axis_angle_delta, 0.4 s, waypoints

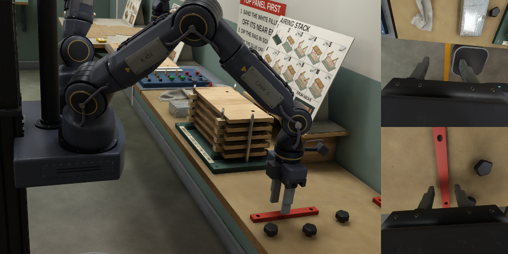R 483 -467 41, 0 0 -100, 0 -100 0, 44. L 400 390 227, 0 0 -100, 0 -100 0, 66. Base. Camera -89 -1316 606, 33 87 -36, 94 -33 8

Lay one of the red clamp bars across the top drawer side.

right position: 0.0 0.0 -2.5; gripper: 0.4
left position: 0.1 -0.1 0.0; rotation: 0.41 0.21 -0.89 0.2
base: 0.0 0.0 0.0
